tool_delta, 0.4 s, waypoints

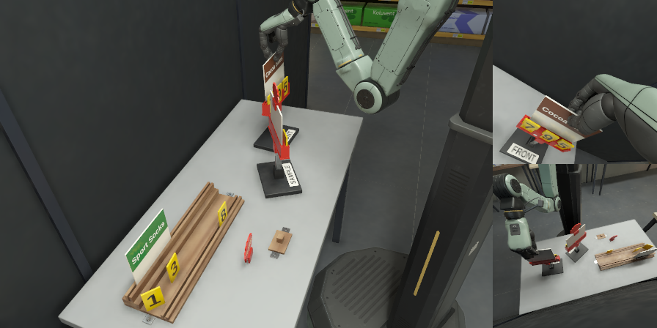R 59 504 1220, -4 100 9, -87 -8 49, 0, tips 19 45 148, 30 62 150, 7 63 149, -14 52 67. Base. Camera 843, -4 62 79, 100 6 0

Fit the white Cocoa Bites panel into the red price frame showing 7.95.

R502501508500500500500t503518493i498490496m500493496r500500500 B500500500
